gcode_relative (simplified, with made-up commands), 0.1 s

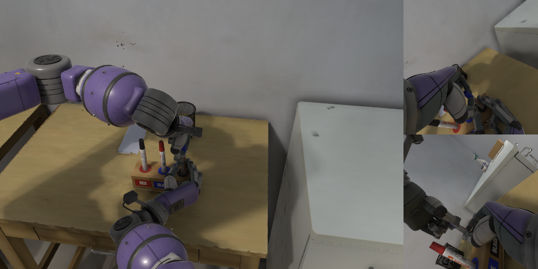R 580 91 834, 55 84 1, 84 -55 -3, 6, tips 21 36 124, 21 57 126, 4 57 125, -10 42 56. L 584 99 864, 0 0 -100, -74 -67 0, 2, tips 18 -33 106, 19 -57 108, 6 -44 73, -10 -40 65. Base. Camera 280 -439 1428, 43 64 -63, 83 -56 0

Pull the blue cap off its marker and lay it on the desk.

T1 G91 G1 X0.0 Y0.0 Z0.0 A0.0 B0.0 C0.0 S0.0
T2 G91 G1 X-0.1 Y0.1 Z3.6 A0.0 B0.0 C0.0 S0.0
T2 M100 (middle) 0.0 -0.1 -1.6
T2 M100 (ring) 0.0 -0.1 -1.1
